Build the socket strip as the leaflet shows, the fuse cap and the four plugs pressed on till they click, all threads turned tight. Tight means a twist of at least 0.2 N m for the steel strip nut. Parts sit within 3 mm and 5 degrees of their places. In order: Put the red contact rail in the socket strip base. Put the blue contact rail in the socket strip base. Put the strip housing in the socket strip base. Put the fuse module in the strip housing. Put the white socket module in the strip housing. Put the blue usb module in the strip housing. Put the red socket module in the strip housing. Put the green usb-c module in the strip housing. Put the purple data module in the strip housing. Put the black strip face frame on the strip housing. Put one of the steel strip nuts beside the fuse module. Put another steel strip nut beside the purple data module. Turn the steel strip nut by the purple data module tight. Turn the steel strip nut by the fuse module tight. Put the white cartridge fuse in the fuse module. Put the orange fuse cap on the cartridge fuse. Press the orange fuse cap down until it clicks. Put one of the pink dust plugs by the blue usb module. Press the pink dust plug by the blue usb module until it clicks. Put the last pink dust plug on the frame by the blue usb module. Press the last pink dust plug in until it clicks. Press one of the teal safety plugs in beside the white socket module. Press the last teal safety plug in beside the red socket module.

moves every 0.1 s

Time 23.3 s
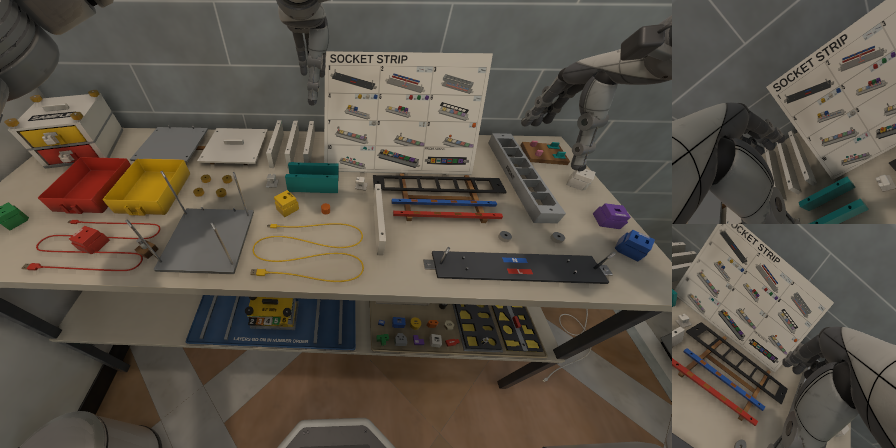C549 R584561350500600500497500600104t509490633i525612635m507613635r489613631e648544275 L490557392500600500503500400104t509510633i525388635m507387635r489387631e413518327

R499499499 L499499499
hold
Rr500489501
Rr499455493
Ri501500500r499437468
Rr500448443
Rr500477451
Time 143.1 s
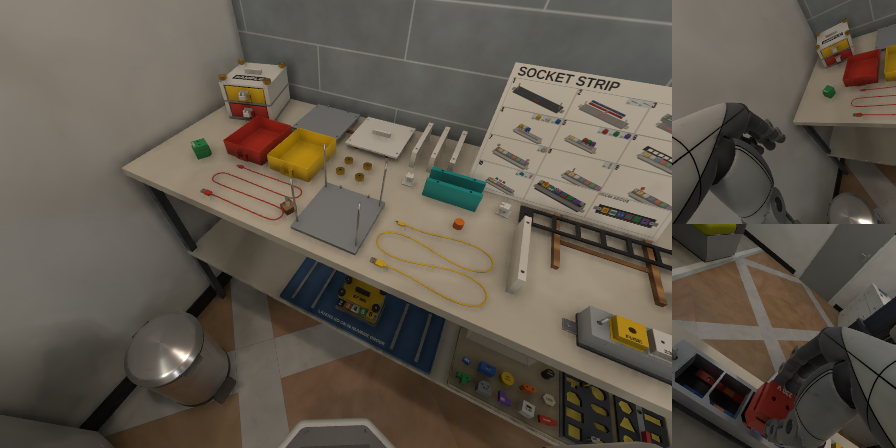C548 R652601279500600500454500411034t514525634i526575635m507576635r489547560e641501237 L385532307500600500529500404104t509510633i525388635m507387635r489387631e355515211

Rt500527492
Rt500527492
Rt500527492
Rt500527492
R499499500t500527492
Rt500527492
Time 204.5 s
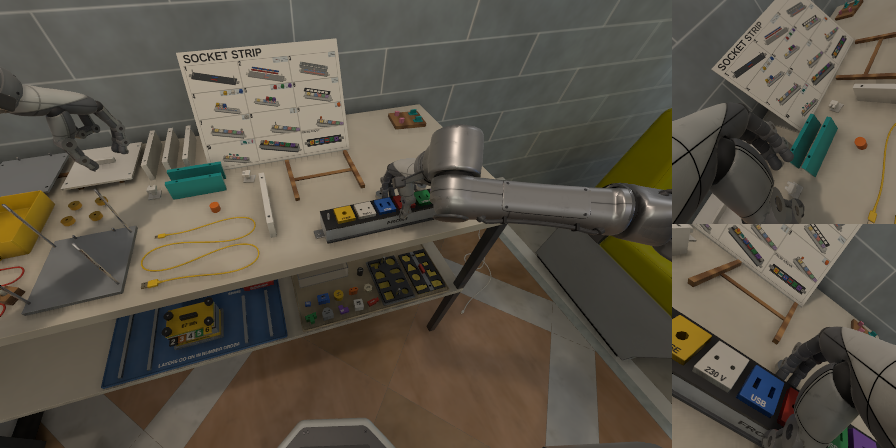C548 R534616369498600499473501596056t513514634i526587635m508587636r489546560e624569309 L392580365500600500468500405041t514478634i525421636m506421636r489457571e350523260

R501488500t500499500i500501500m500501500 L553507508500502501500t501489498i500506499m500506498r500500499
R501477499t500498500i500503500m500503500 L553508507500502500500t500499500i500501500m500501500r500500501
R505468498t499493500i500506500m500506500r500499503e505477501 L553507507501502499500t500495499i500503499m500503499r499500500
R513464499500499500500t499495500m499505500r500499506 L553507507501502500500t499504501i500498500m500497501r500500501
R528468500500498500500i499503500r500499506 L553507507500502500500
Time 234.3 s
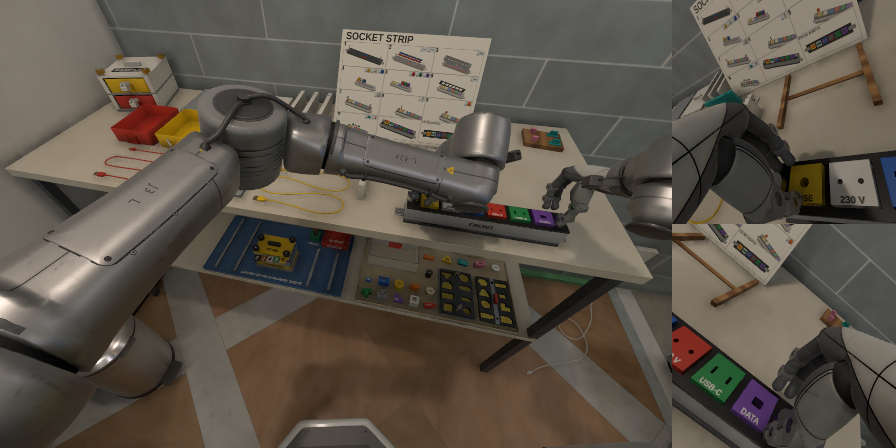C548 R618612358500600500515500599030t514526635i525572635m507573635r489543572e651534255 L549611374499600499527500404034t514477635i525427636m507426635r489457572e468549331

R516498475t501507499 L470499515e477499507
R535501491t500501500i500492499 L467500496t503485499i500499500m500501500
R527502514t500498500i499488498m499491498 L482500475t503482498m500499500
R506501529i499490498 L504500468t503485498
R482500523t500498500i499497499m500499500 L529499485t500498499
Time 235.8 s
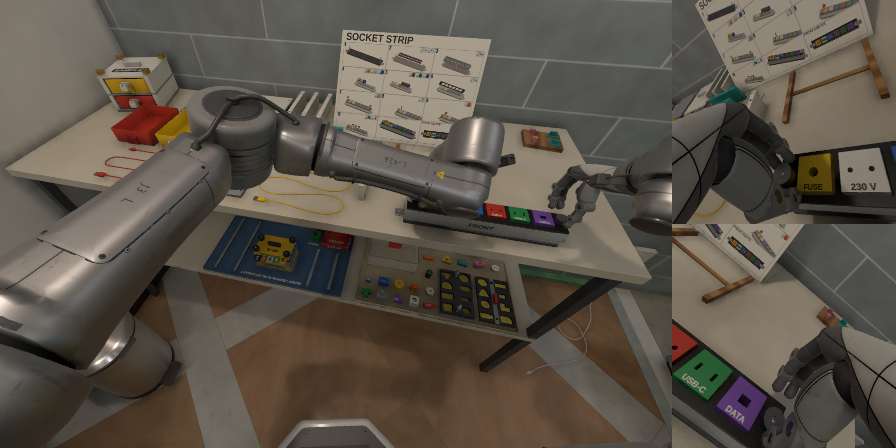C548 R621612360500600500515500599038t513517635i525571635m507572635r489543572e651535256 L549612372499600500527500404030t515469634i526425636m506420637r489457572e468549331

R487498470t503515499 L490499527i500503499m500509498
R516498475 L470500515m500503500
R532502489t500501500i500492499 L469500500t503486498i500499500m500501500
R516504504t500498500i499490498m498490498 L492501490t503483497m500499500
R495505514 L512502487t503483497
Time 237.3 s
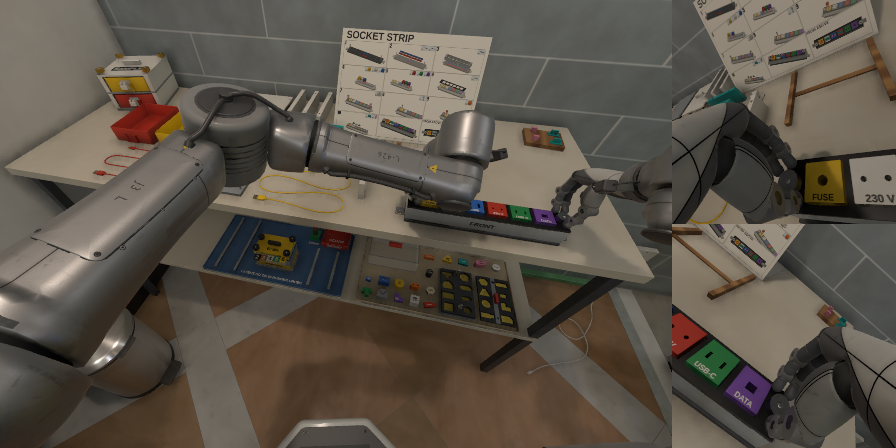C548 R623612356500600500515500599024t515529634i525570635m507569635r489543572e651531253 L545612374500600500527500404023t515471634i526431636m507431635r489457572e463550332

Rt500499500i500496500m500495500 Li500506500m500505500
Rm500495500 Li500506500m500505500
Ri500496500m500495500 Li500506500m501500500
Ri500496501m500501500 Lt501493499i499503499m500502499r500500499
Ri500496500 Lt502478494i498509496m499509496r500500497
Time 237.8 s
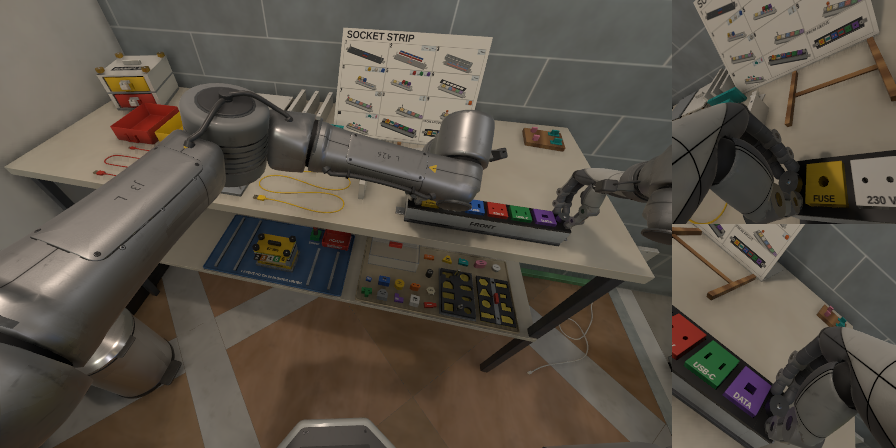C548 R623611356500600500515500599021t515527635i525565636m507565636r489543572e651531253 L545612374500600500527500404020t515471634i526437636m507434635r489457571e463549332

Ri500495500 Lt503471490i497512494m499513494
Rt501509498i500496498m500495498r500500499 Lt503474491r500500497
Rt502523494i498490496m499488496r500500497 Lt502474491i497514495m499514494r500500497
Rt504535487i497483493m499483492 Lt502474491r500500497
Rt504536486i497482493m499483492r500500497 Lt502474491r500500497
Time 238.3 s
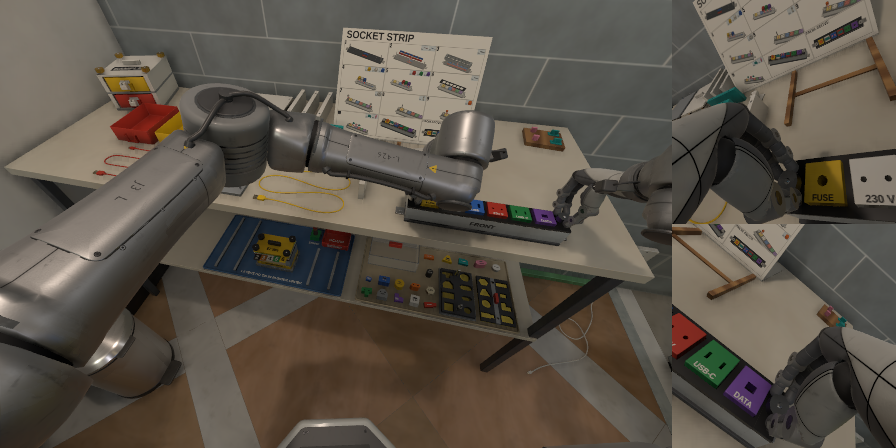C548 R623612356500600500515500599017t515530634i525563635m507564635r489543569e651531253 L545612374500600500527500404016t515469634i526437636m506435635r489457566e463550332

R499499499500501500500t502527491i498486495m499487494r500500497 L499499499500501500500t502473491r500499497
R498499499500510500500t503530489i497485494m498486493r500500497 L499499499500510500500t502473490r500499497
R498499499500520500500t503534487i496483493m498484492r500500497 L499499499500520500500t502472490r500499497
R499499499500525500500t504537484i496482492m499482491r500501497 L498499499500525500500t503470489i497515494m500515493
R500499499500526499500t503534486i497484493m500482491r500501497 L498499499500526500500t503466487i497517493m500516492r500499498
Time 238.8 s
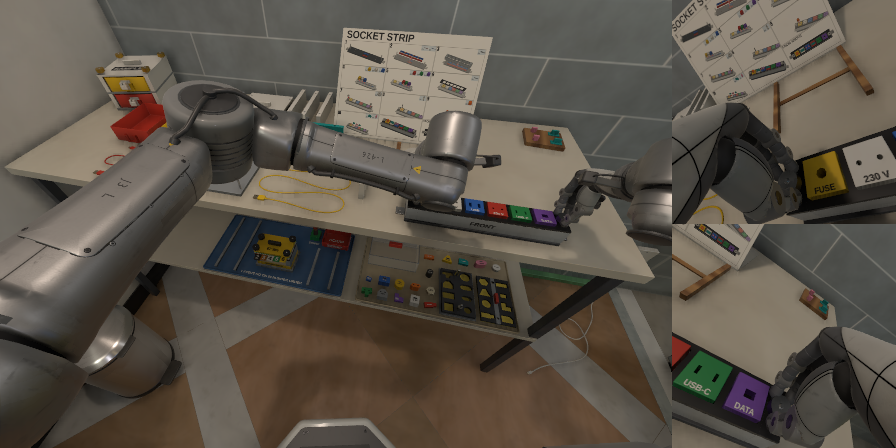C548 R622612356500600500539500592015t515532634i525562635m505564635r489544564e651536255 L545612374499600500502500400016t515469634i525438636m505436635r489456562e457549334

R500499499500526499500t502526491i498489495m501486493r500501497 L498499499500526499500t503463484i497519492m500518491e478496504
R499499498500525500500t502525491r500501497 L498498499500525499500t503463484r500498499
R499499498500516500500t502527490m499485493r500501498 L498498499500517500500t503464484m501517491
Rt502530488i497486494m498482491r500502499 Lt503464485m501514493
Rt503534486i497485494m498480490 Lt503464484
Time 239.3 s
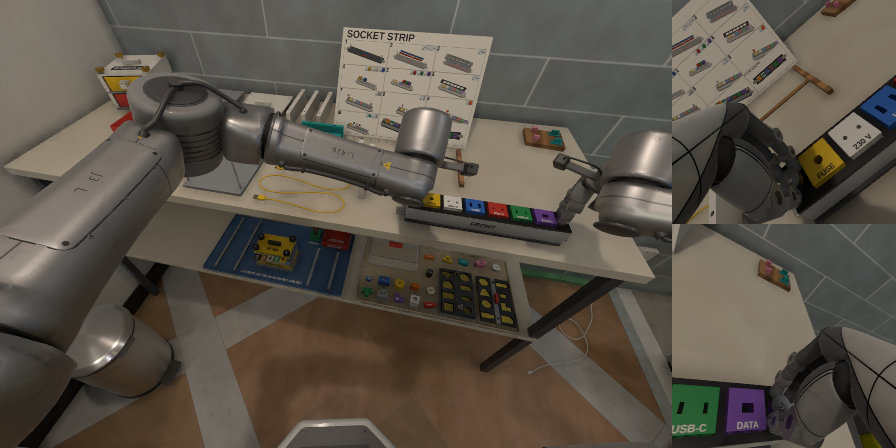C549 R623612356500600500568500574015t516532634i526561635m507565636r489546561e652544261 L545612374499600500468500405014t516468634i529438635m506438635r489453560e449547335

Rt503535485i497484493m499479489 Lt503464484i493518492
Rt502529489i497487495m500483492 Lt502470489i494515494m500512494
Rt501511497i498495498m499493497 Lt500489497i498506498m501505498
Rt500499500i499501500m498500500 Lt500501500i501501500m501500500
Rm499500500 Li501500500
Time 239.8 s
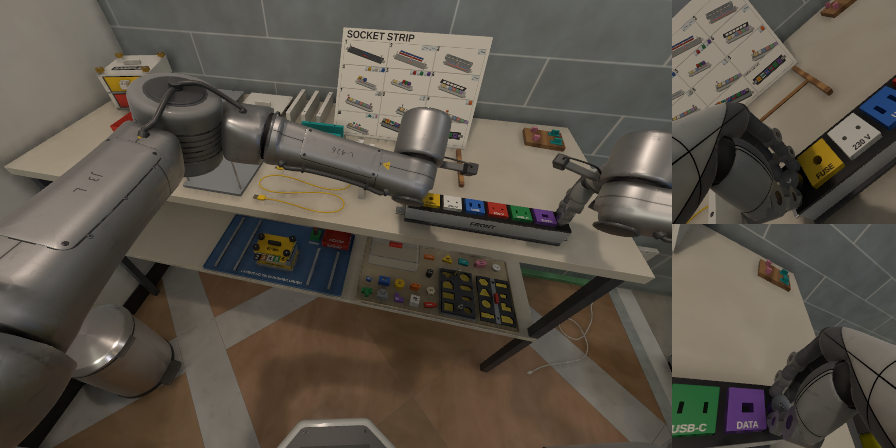C549 R623612356500600500567500574017t515531634i526562635m507566636r489547560e651544261 L545611374500600500468500405016t515469634i528437636m506437635r489453560e448547335

Rt500499500i500501500m500501500 Lt500500499m500499500
R499499499500501500500 L500499499t500500499i501499500
Rt500498500i500502500m499502500 Lt500501499i501497499m500497499
Rt499495500i500507500m499506500r500499503 Lt499504500i500491499m500492499r500501503
Rt499495500i500510500m500505499r500499505 Lt499504501i500487500m500490500r500502506
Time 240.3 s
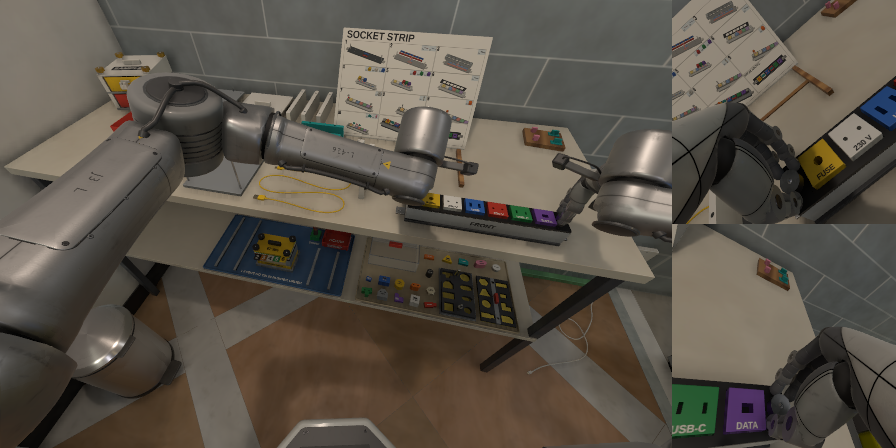C548 R623612356500600500568500573023t515529634i526566635m506570636r489546561e651544261 L545611374499600500468500405022t515472633i528435635m506433634r489454561e448547335

Rt499495500i499507500r500499506 Lt500502501i500487500m500494501r500503507
Ri499502500r500499506 Lt500499500i498491500r500502507
Rt499496501r500499505 Lt501497500i497494500m501501500
R498499499500498500500r500498504 L498499499500498500500i498502501r500500503
R498499499500485500500 L498499499500485500500t500498500i500505501
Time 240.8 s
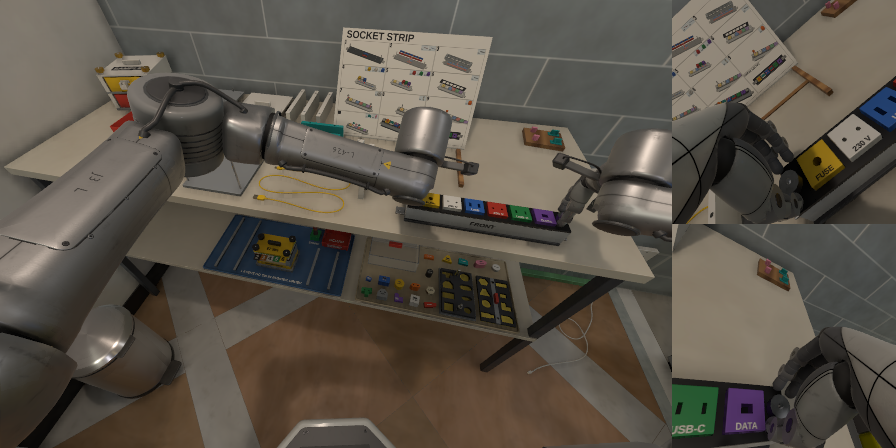C548 R623611356500600500567500574029t515527634i525572635m506573635r489544570e651544261 L545611374499600500469500405032t515473634i525422635m507427635r489457570e448547335

R499499498500470500500 L499499499500470499500
R500499498500463500500 L500499498500463500500i500503500e535505494
R500498498501463500500t500501500 L500499498500463500500
R500498499501476500500t501504499 L500498498501476501500
R500497500501491500500t501504499 L499499499501491501500
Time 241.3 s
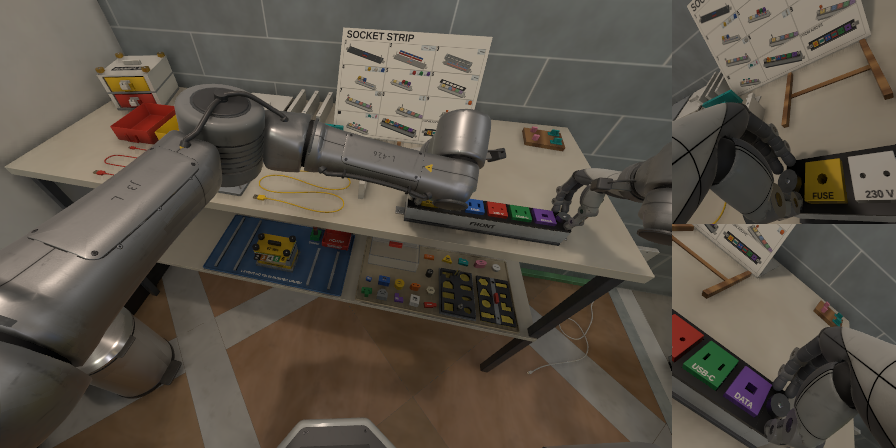C548 R622612356501600500517500599031t514526634i525572635m506573635r489543571e651532253 L545611374500600500525500403028t515472634i526427636m507427635r489457571e462550333

Rt501503500
hold
R499499498500500500500
hold
Rt500503500i500498500m500498500 Lt500501500i500504500m500503500
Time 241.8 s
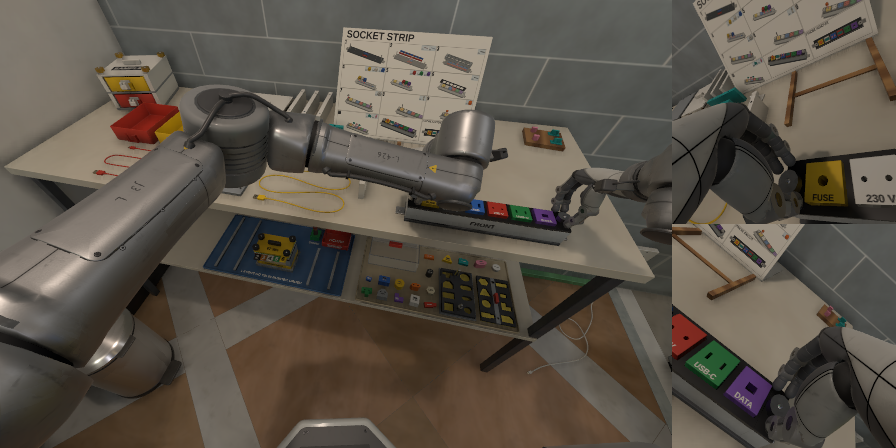C548 R623611356500600500515500599028t515528634i525572635m506573635r489543571e651532253 L545611374500600500526500404028t515472634i526427636m507427635r489457571e463550332

Rt501505500i500496500m500496500 Li500506500m500504500
Rt500502500m500496500 Li500506500m500504500
Rt500499500i500496500m500496500 Li500506500m500505500
Ri500496500m500496500 Li500506500m500505500
Ri500496500m500496500 Li500506500m500505500
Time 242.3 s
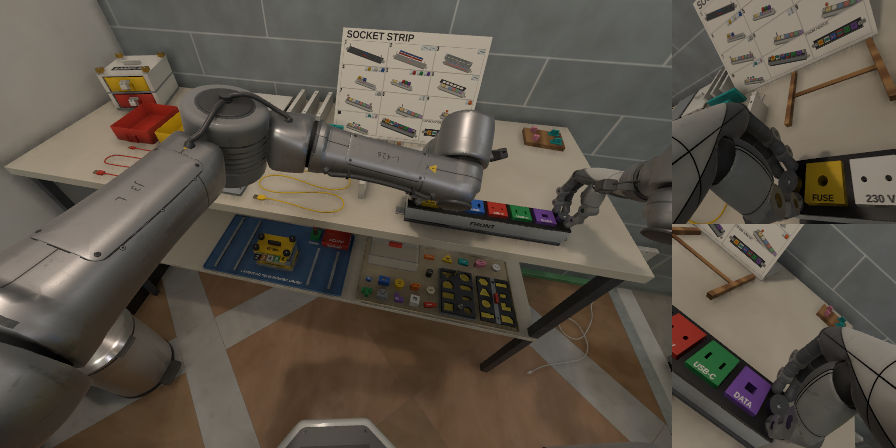C548 R623611356500600500515500599023t515529635i525568635m506568635r489543571e651532253 L545611374500600500526500404023t515473634i526435636m507433635r489457571e463550332

Ri500496500m500496500 Lt500497499i499502499m500501499
Rt500501500i500495500m500496500 Lt502482495i498508496m499507496r500500498
Ri500495500m501500500 Lt503467489i497515493m499514493r500500497
Rt502516496i499494498m500495497r500500499 Lt504461484i496520491m499518491r500500497
Rt503531489i498488494m499487493r500500497 Lt504462484i496520491m499518491r500500497
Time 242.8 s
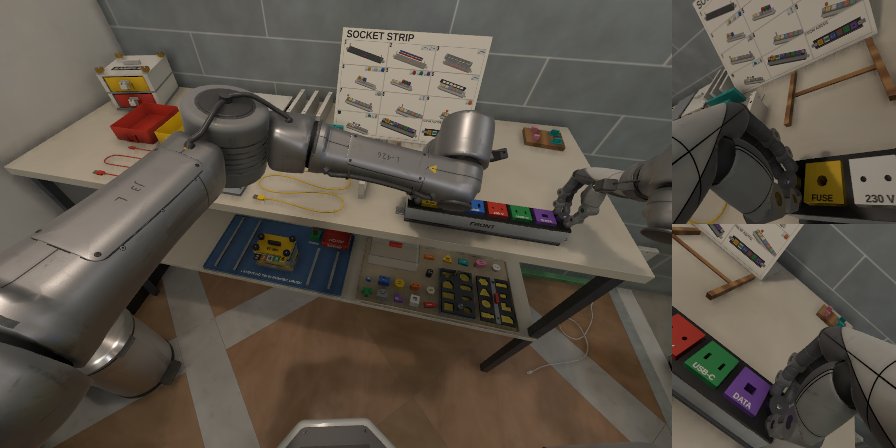C548 R623611356500600500515500599018t515530634i525564636m507564635r489543571e651532252 L545611374500600500526500404016t515469633i524437635m508435634r489457568e463550332

Rt505542481i497481491m499481490 Lt504462483i496522491m498520490r500500497
R499498499500503500500t504535486i497484493m499485493r500500497 L498498499500503500500t504462483r500500497
R499498499500509500500t503530489i497486495m498486494r500500497 L498498499500509500500t504462483i499523490r500499497
R498498499500514500500t504534486i496484493m497484492r500500497 L497499498500514500500t504462483i502524489r500499497
R498498499500516500500t504538483i496482492m499483491r500501497 L496499497500516500500t503461483r500499497e485497503
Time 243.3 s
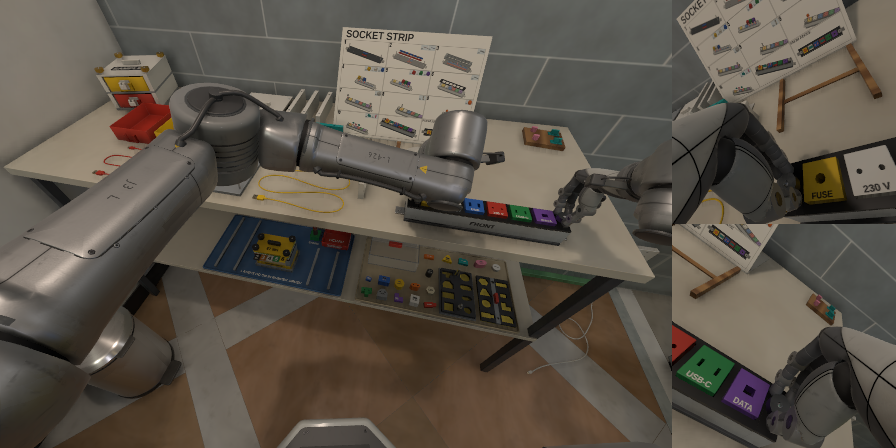C549 R622611356500600500530500595015t515532634i526563635m505563634r489543565e651533253 L545611374500600500511500401016t515469634i519437635m508436634r489456563e460550333

R499498499500516499500t505539482i496481492r500501497 L496499498500516500500t503461483e486496503
R499498499501516499500t505539482r500501497 L496499498500516500500t503462483r500499498e487498503
R499498499501514500500t504539482i497480491r500501497 L496499498500513500500t502461483i501523490
Rt504538482 L496499498500507500500t502462483r499498499
Rt504538482r500501498 Lt502462483
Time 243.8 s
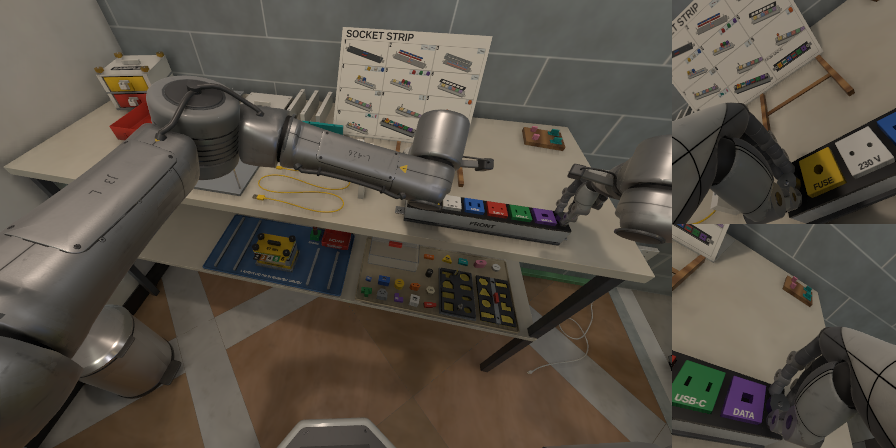C548 R622611356500600500549500587014t516533633i527563635m504562634r489545561e651538256 L545611374500600501490501400016t515469634i520437636m508436635r489454560e453548334

Rt504538482r500502499 Lt502462483
Rt504538483 Lt501462483i501524489
Rt501522493i497489496m502490496r500501500 L496499499t500478493i502515494m498511495
Rt500502500i500499500m500499500r500499500 Lt500498500i499501500m500501500
Rt500499500i500501500m499500500 Lt500501500i497499500m500499500
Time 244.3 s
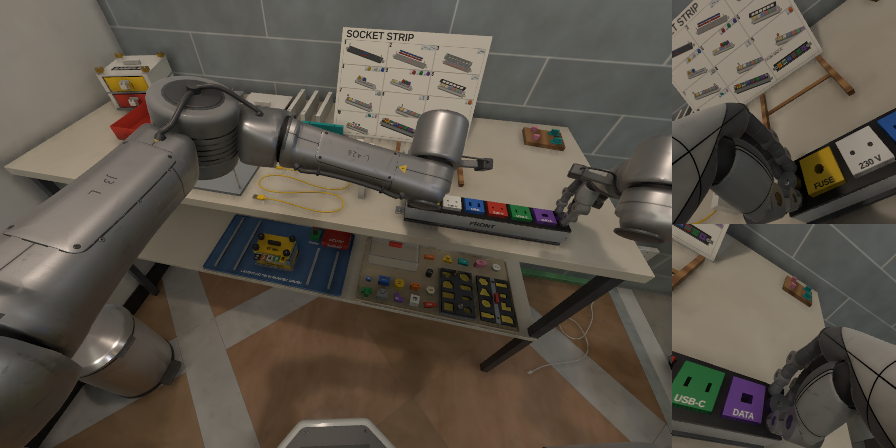C548 R623611356500600500549500587016t515531634i528564635m504563635r489546560e651538257 L545611374500600501490501400019t515470634i522436636m508435635r488453560e453548334

Rm499500500 L497499499i497499500
Rt500501499i500501499m500501499 Lt500500499i499500499m500500499
Rt500500499 Lt500500499i499500500m500499500
Rt500497499i500504500m500504499 Lt500503500i499496500m501496500
Rt499497500i499507501m501508500r500498505 Lt499503500i501492499m500495500r500502505
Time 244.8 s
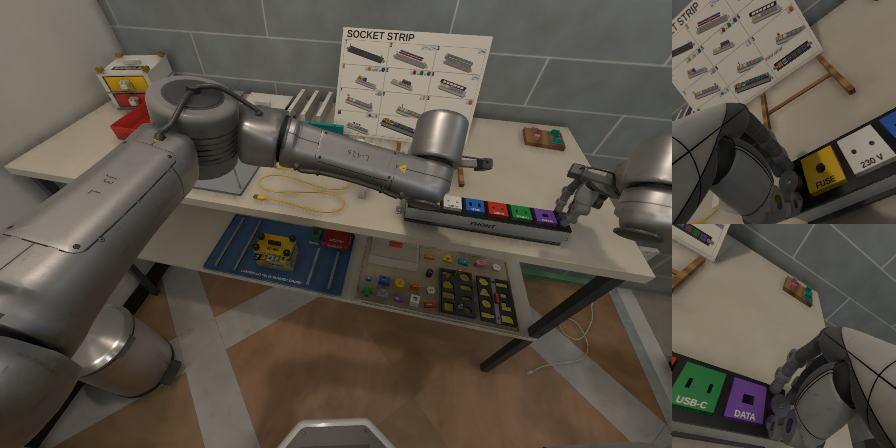C548 R623611356500600501549500587022t515528633i527567635m504567634r489546560e652538257 L545611374500600500490500400026t515473634i520432636m508431635r488453560e453548334

Ri499507501m502508501r500497507 Lr501503507
Rt500500501m502505501r500498508 Lt500499501i503496500r501503507
Rt500502501i499502500m502501501r500500506 Lt500497500m499500500r500501505
Lt500497500m499500500r500500504
R499498499500496499500 L499498499500495500500i502500500
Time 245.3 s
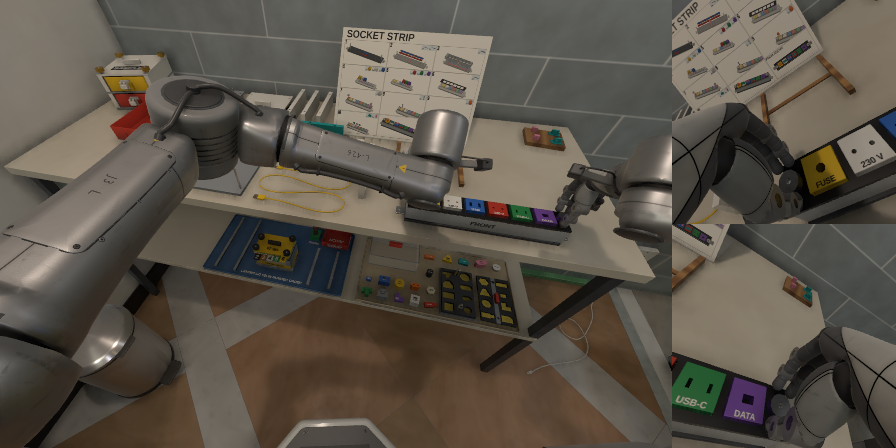C548 R623611356500600500549500587028t515528634i526573635m507573635r489544570e652538257 L545611374500600500491500400029t515472634i524427636m507428635r489456570e454548334

R499498499500486499500r500500501 L499498499500486500500
R499499499500479500500 L499499499500479500500
R500499499500476501500 L500499498500476500500
R500498499500480500500 L499499498500481500500e523501496
R499498499500490500500 L499499499500490500500
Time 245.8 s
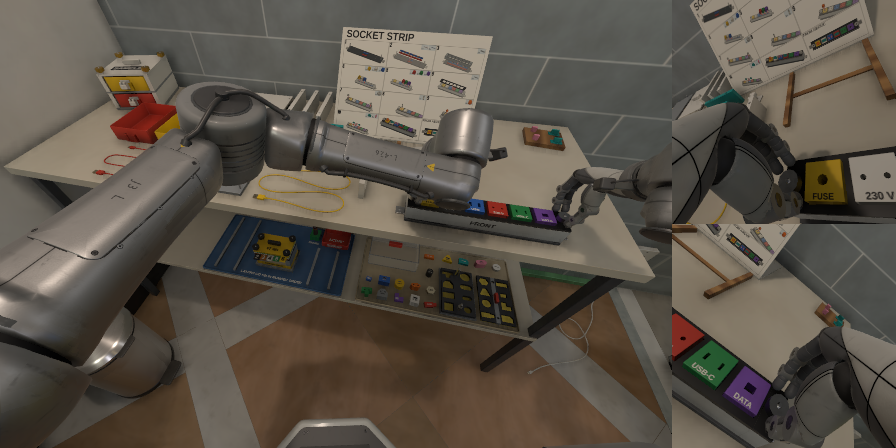C548 R623611356501600500516500599028t515528635i526573635m507573635r489543571e651532253 L545611374500600500526500403028t515472634i525427636m507428635r489456571e462549333

hold
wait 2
Rt500501499
hold
R499499498
Rt500501500
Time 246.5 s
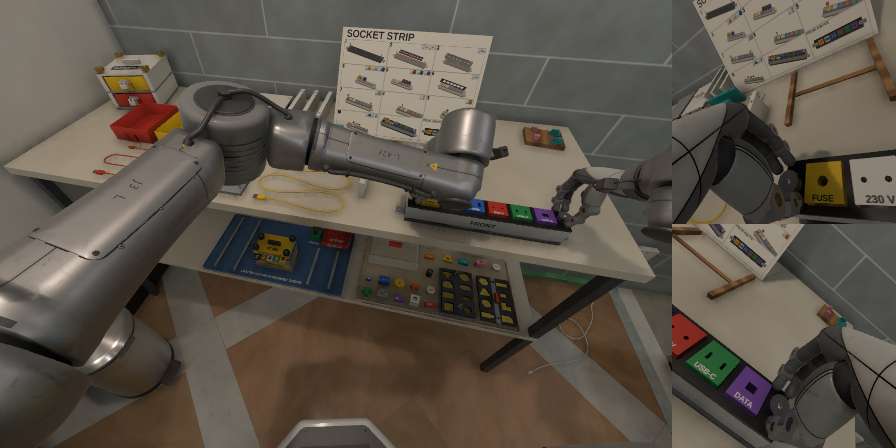C548 R622611356500600500515500599028t515528634i526573635m507573635r489543571e651531252 L545611374500600500527500404028t515472634i525427636m507428635r489456571e463549332

R499499498
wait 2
Ri500499500m500499500 Li500502500m500501500
Rt501504500i500496500m500495500 Lt501496500i500505500m500504500
Li500505500m500504500
Rt500499500i500495500m500495500 Li500505500m500505500
Rt500499500i500495500m500495500 Lt500502500i500505500m500505500
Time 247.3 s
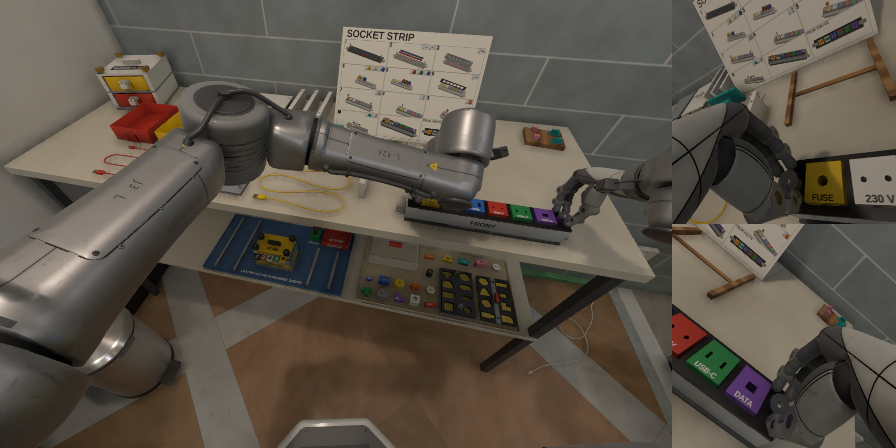C548 R623611356500600500515500599023t515530634i526570635m507568635r489543571e651531252 L545611374500600500527500404021t515470634i525432636m507432635r489456571e463549333

Ri500495500m500495500 Li500505500m500505500
Ri500495500m500500499 Lt500499500i500501500m500501500
Ri500494500m500501499 Lt501484496i499507497m500506497r500500499
Ri500494500 Lt503469489i498514494m499512493r500500497
Rt501508499i499497499m500496499 Lt505459482i497520491m499519490
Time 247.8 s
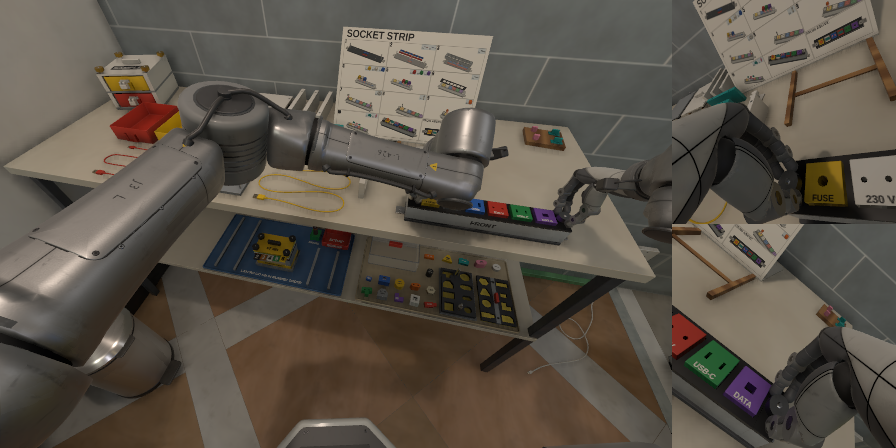C548 R623611356500600500515500599021t515528634i526564636m507567635r489543571e651531252 L545611374500600500527500404018t515469634i526436635m507435635r489456570e463549332

Rt502524493i498489495m500489496r500500498 Lt504463484i497518492m499517491r500500497
Rt504537485i497482492m499483492r500500497 Lt503471489i497514495m499515493r500500497
Rt505540481i496479490m499481490r500500497 L499498500500501500500t503469488i496514495r500500497
R499499499500506500500t505540482i496479491m499480490r500500497 L499499500500506500500t504465485i495516494m500517492r500499497
R499498499500513500500t505539482r500500497 L499499500500512500500t503469487i496514494m500515493r500499497
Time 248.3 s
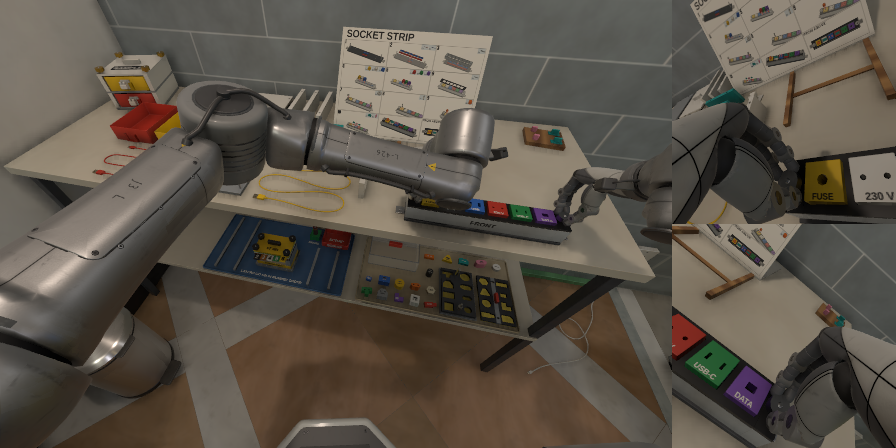C548 R623611356500600500519500598016t516532634i525563635m510565635r489544568e651532253 L545611374500600500523500403015t516468634i527438635m506436634r489456565e462549333

R499498499500515500500t504536485i497481492m496481491r500500497 L499499499500516500500t504465485i496516493m500516492r500499497
R498499499500515500500t505540481i495480491m494479489r500501497 L499499499500516500500t504461482i496518491m500518490r500499497
R498499498500516500500t505540481i495481491m494478489r500501497e501510509 L498499500500516500500t504461482i496518492
R499498498500516499500t505540482r500501497 L499499499500516499500t504461482r500499498
R500499498500510499500t505539482r500501497 L499499499500511499500t504461482
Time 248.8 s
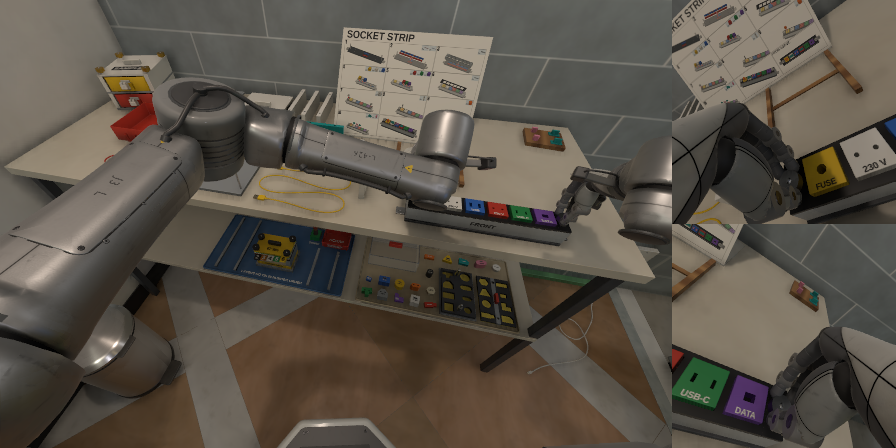C548 R622612356500600500547500588013t516533634i524563635m501562634r489545563e652537256 L545612374499600500494500400015t516468634i527438635m508435635r489454560e455549334

Rt505538482i498478491m505484492 Lt504461482
R501498498500501500500t504538482i498478490r500501499 Lt504461482
Rt504538482i496480491m504483491r500501499 Lt504461482
Rt503531487i493484493m499484492 Lt503468487i496515494m498515493
Rt501513497i497494498m498493497 Lt501487496i498506498m499506497
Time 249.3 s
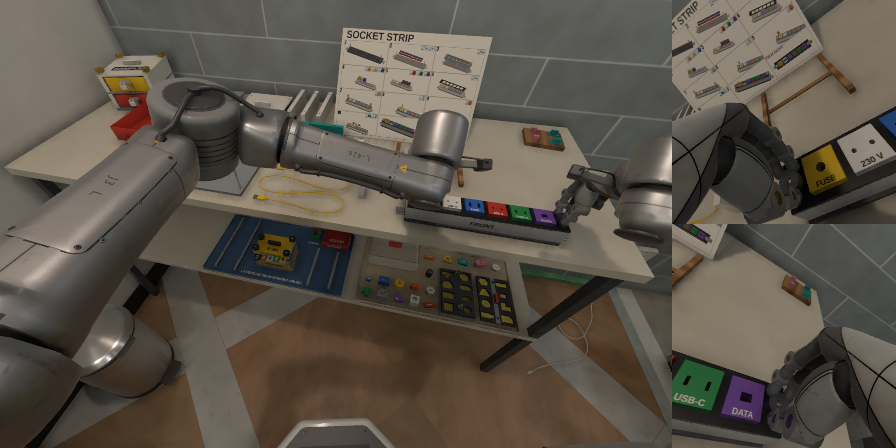C548 R623611356500600500550500587013t516533634i529561635m508565635r489546560e652538257 L545611374499600500491500400015t516468634i527438635m508435635r489454560e454549334

Rt500500499i501500500m497499500r500499501 Lt500501500i500499500m501500500
Rt500499500i501500500 Lm501499500
Ri500501500m500500499 Li500499500m501499500
Rt500501500i500501500m500501500 Lt500500499i500499500m500499500
Rt500499499i500503499m500503499 Lt500501500i500497500m500497500
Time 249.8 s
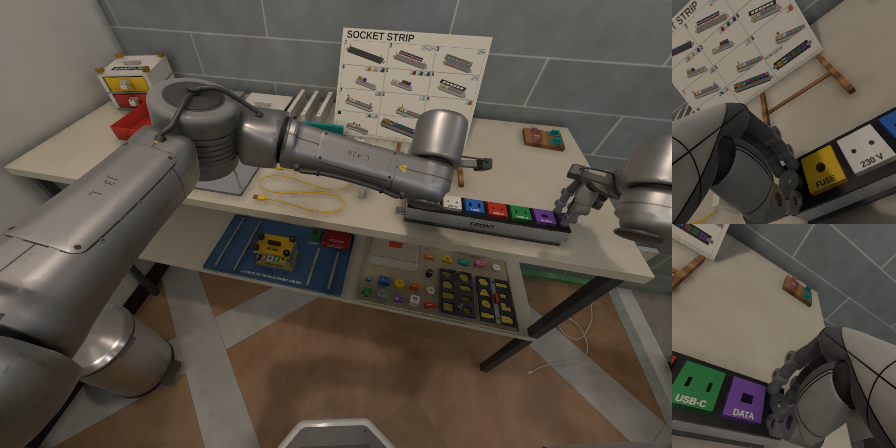C548 R623611356500600500549500587018t515531634i530563635m505566636r489545561e652538257 L545611374500600500490500400021t515471634i527435635m508433635r489454560e453549334

Rt499496500i500508500m500507500r500499502 Lt499504500i500492500m500494500r500501503
Rt499495500i499509500m501508500r500499506 Li499492500m499494500r500502506
Rt499497500i498507500m502505500r500499506 Lt500501500i499495500r500502508
R499499499t500501500i497503500m501501500r500499506 Lt500498500m499499500r500502507
Ri497501500r500499505 L499498499i499500500r500501505
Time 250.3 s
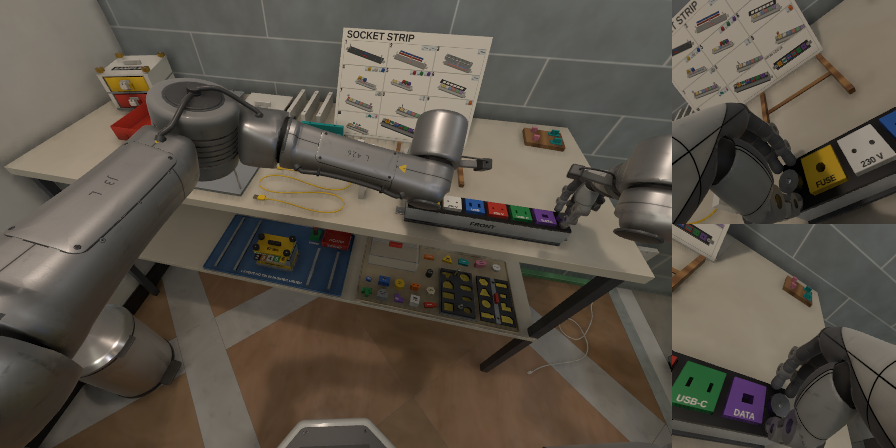C548 R623611356500600500549500587030t515527634i527573635m506573635r489543569e652538257 L545611374500600500490500400029t515473634i526427635m507427635r489457569e453549334

R499499499500499500500 L499498499500499500500r500500503
R499498499500491500500r500500502 L499499499500491500500
R499498499500482500500 L499499499500481500500e521501497
R500499499500477500500 L500499499501477500500
R500499498500477500500 L500499498501477500500
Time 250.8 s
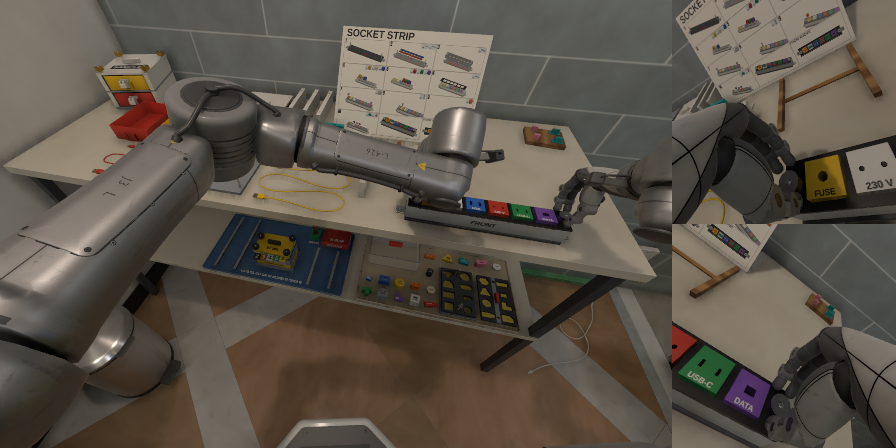C548 R623610356501600500524500597029t515528634i526573635m506573635r489543571e651533254 L545610374500600500518500402029t515472634i526427635m507427635r489456571e460548333

R500498499501485500500 L499499498500485500500
R499498499 L498499499
hold
hold
L491498487e494496501
